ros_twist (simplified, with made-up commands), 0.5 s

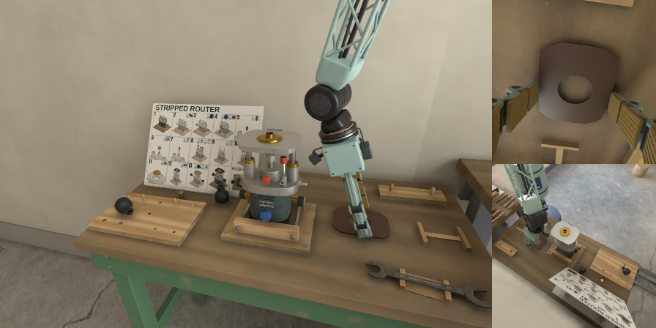R 685 -180 787, -29 -18 -94, 53 -85 0, 113. Base. Camera 397 441 1276, 70 -55 -45, -64 -76 -6

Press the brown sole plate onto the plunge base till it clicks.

twist: {linear: {x: 0.015, y: -0.023, z: 0.054}, angular: {x: 0.00, y: 0.00, z: 0.00}}
gripper: {position: 0.104}
cmd_vel: {linear: {x: 0.000, y: 0.000}, angular: {z: 0.000}}
